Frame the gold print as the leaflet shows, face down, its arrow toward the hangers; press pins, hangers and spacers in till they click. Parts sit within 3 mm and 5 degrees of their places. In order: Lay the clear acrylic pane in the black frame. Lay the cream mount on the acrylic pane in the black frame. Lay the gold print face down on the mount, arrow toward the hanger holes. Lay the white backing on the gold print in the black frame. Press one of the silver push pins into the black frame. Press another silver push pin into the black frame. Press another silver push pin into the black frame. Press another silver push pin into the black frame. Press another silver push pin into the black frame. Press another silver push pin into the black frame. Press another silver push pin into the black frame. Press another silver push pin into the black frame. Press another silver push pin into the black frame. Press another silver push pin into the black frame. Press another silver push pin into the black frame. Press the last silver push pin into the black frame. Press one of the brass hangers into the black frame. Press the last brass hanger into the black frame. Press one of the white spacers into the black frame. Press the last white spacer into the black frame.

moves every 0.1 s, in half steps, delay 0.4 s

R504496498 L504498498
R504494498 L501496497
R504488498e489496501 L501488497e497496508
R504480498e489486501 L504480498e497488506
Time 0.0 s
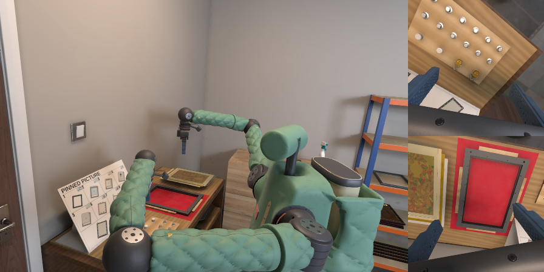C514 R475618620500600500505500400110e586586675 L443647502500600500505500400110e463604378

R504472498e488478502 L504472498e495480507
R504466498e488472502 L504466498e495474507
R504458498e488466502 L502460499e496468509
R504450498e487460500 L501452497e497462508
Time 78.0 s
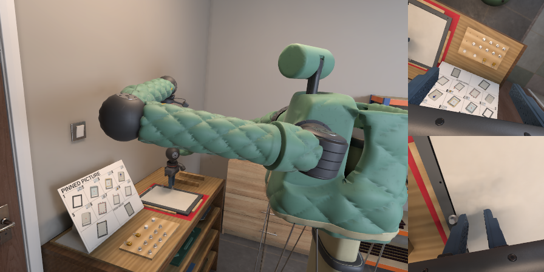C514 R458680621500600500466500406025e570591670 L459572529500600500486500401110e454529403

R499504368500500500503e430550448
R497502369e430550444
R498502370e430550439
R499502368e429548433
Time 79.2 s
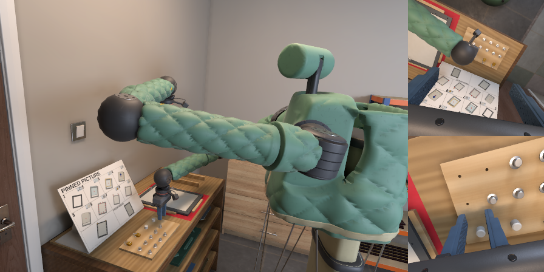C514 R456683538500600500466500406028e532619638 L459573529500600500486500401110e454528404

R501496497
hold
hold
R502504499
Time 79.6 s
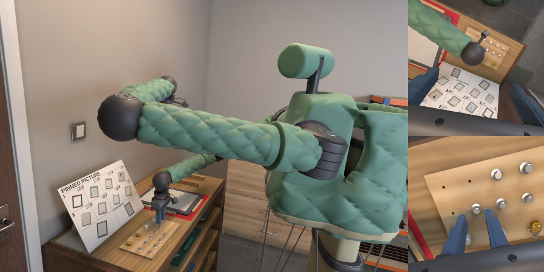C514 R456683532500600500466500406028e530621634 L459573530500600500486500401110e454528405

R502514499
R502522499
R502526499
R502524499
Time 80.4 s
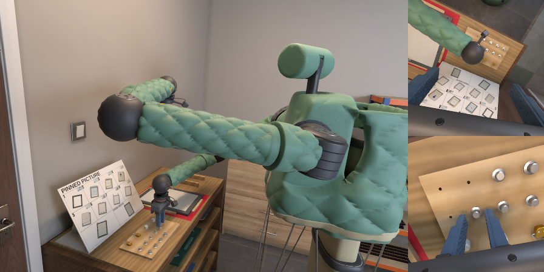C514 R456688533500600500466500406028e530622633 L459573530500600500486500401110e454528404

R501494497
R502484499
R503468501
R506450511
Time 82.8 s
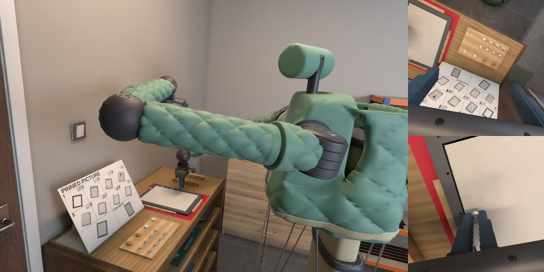C514 R475682626500600500466500406010e584585675 L459573530500600500486500401110e454529403

hold
hold
R504506498
R504516498
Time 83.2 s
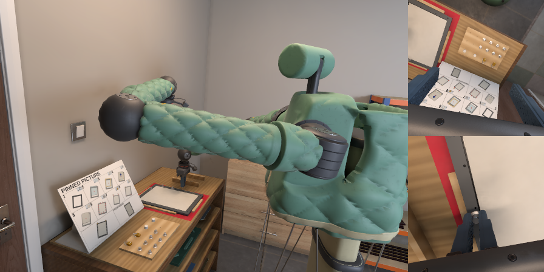C514 R475682631500600500466500406010e586583676 L459573529500600500486500401110e454529403

R504522498
R504524498
R503524496e481514494
R503522496
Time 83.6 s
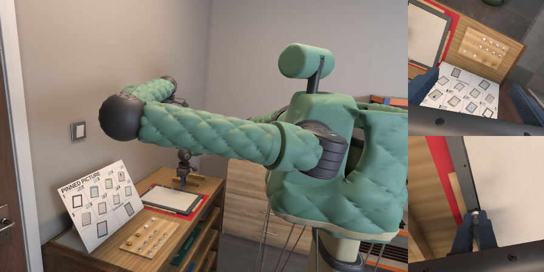C514 R476683631500600500466500406010e586583675 L459573530500600500486500401110e454529404

R504520495
R505522497
R507518496
hold
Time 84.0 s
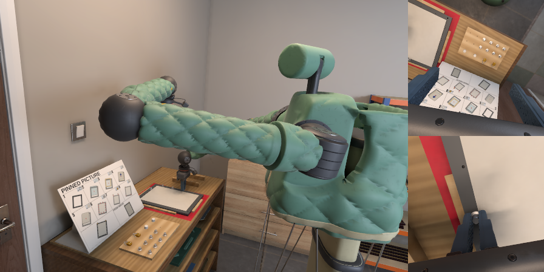C514 R476689631500600500466500406010e585585675 L459573530500600500486500401110e454529404

hold
R504506498
R503498496499500498515
R501496497
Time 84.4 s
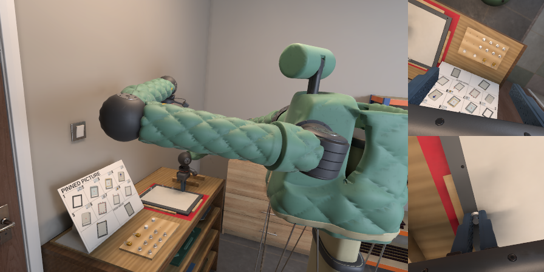C514 R476690631499600501466500406010e585586675 L459573529500600500486500401110e454529404

hold
hold
R504492495
R504480498
R503468496
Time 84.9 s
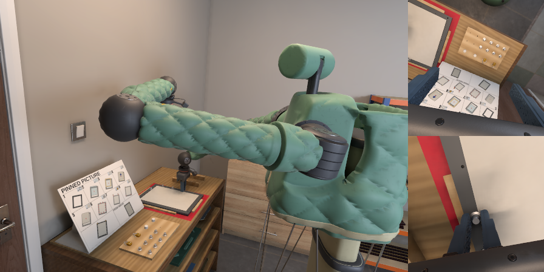C514 R476690632500600500466500406025e585586675 L459573530500600500486500401110e454529404

R500454482
R496446462
R491462426
R489488393
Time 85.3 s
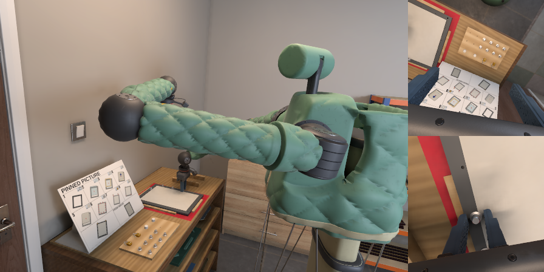C514 R476688631500600500466500406025e585585675 L459572529500600500486500401110e454529403

R487500376
R487502376e430550469
R488502373
R488502373
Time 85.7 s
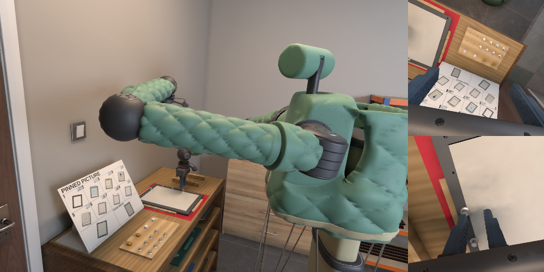C514 R475679623500600500466500406025e584585675 L459572530500600500486500401110e454529403

R488502373
R487502376
R487502371e419554443
R488502373500500500503e416550438
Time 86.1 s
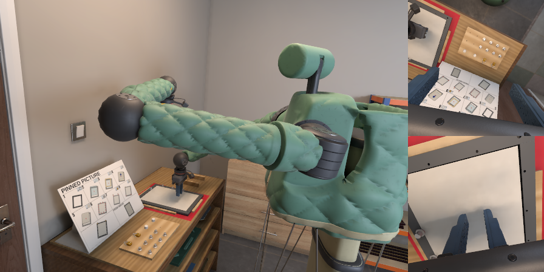C514 R472680596500600500466500406025e571595669 L459573529500600500486500401110e454528404

R488502373
R487502371
R487500376
R489502379e427542421
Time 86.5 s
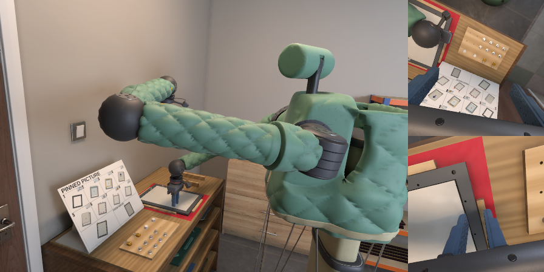C514 R469682568500600500466500406025e555607658 L459572530500600500486500401110e454528404

R491502387e433536422
R491500404e444530430
R494500436
R499498462
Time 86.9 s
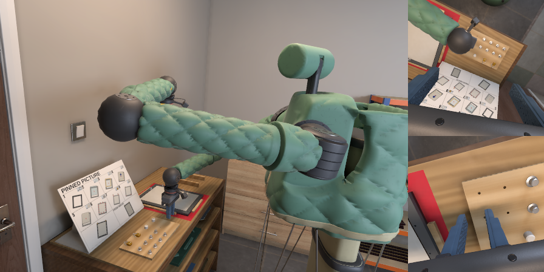C514 R466682540500600500466500406028e539619642 L459573529500600500486500401110e454528404

R502498481
R501498493
hold
hold
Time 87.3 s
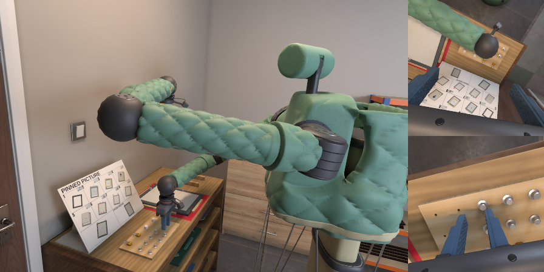C514 R464683520500600500466500406028e527625628 L459573529500600500486500401110e454528405

hold
R503506496
R504514498
R502522499
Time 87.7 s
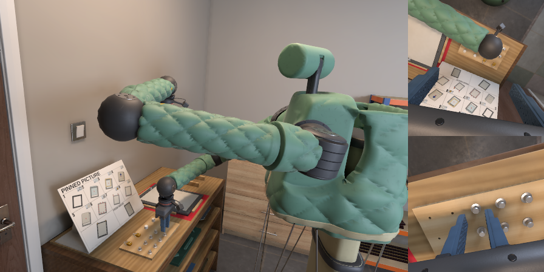C514 R464683518500600500466500406028e526626627 L459573530500600500486500401110e454528405

R502524499
R504522498
R502516499501500502472
R501508497
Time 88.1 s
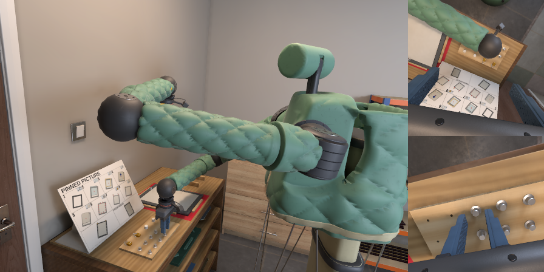C514 R464686518500600500466500406028e527627626 L459573529500600500486500401110e454528404

hold
hold
R502496499
R502484499
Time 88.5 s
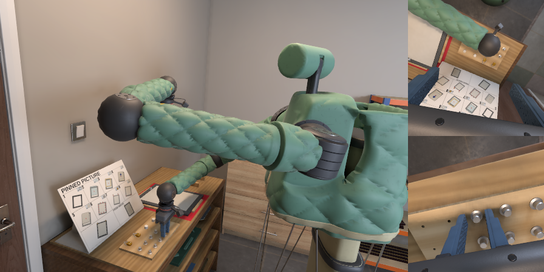C514 R464691518500600500466500406024e528629626 L459573530500600500486500401110e454528404

R503470501
R505452509
R508440525e498470526
R519458562e525464552
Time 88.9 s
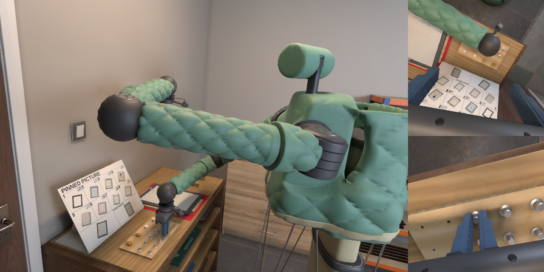C514 R464691518500600500466500406010e528629626 L459573529500600500486500401110e454528404

R529484595e554466573
R536498612e570466579
R535498615e575462576
R534500618e578456572
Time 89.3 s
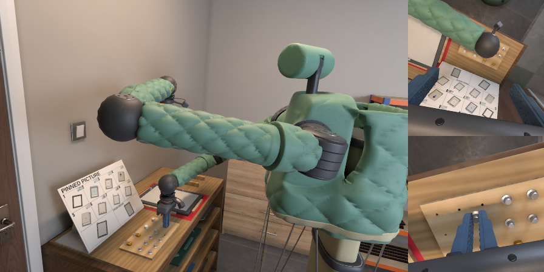C514 R465680522499600500466500406010e528625629 L459573529500600500486500401110e454528405

R535502615e578452568
R535500615e578448563
R533498616
R533500616
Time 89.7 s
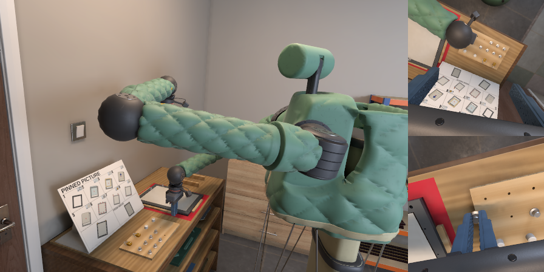C514 R472680548499600500466500406010e543616647 L459572530500600500486500401110e454528404

R533500616
R534500618
R535498615
R536498617
